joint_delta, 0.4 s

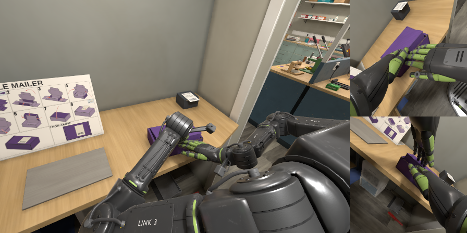R joints 61 10 -100 119 7 -87 93, 356 108 909, 19 18 -96, 91 33 24, 30, tips 56 104 74, 27 143 97, 4 155 99, -18 145 97, -40 123 85. L joints 33 47 -36 130 48 -90 39, 394 168 958, -15 -3 -99, -94 32 13, 29, tips 55 -104 74, 27 -142 98, 5 -155 100, -18 -145 97, -39 -123 85. Torso joints 471. Base. Camera 8 404 1454, 73 -37 -58, -39 -91 10

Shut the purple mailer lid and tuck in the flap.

R524618500666500447505499t500500500i500499501m500499502r500500500l500500501 L465508489495473534494497t500500500i500498498m500505506r500500499l500500500 B500500500
